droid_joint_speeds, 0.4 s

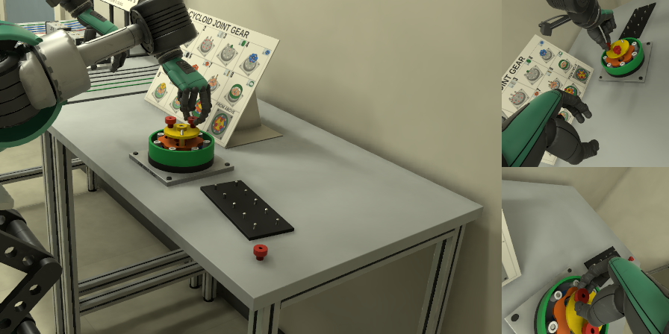R joints 116 4 -111 79 89 -103 141, 521 -18 963, 1 1 -100, 32 -95 0, 18, tips 15 31 124, 24 63 125, 6 64 125, -10 43 56, -22 42 51. L joints 122 88 -103 124 101 -62 -6, 431 263 1022, 0 0 -100, -74 67 0, 36, tips 15 -21 125, 24 -72 126, 6 -72 125, -10 -40 66, -21 -39 59. Torso joints 235. Base. Camera -217 -1182 1469, 56 71 -41, 80 -59 7

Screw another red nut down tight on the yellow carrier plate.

[-0.22, -0.25, 0.11, -0.72, 0.33, -0.41, 0.67, 0.98, 0.000, 0.000, 0.000, 0.000, 0.000, 0.000, 0.000, 0.000, 0.000, 0.000, 0.000, 0.000, 0.000, 0.000, 0.000, 0.00, 0.01, 0.00, 0.01, 0.00, 0.00, 0.00, 0.62, 0.000, 0.000, 0.000, 0.000, 0.000, 0.000, 0.000, 0.000, 0.000, 0.000, 0.000, 0.000, 0.000, 0.000, 0.000, 0.000, 0.000, 0.000, 0.000]
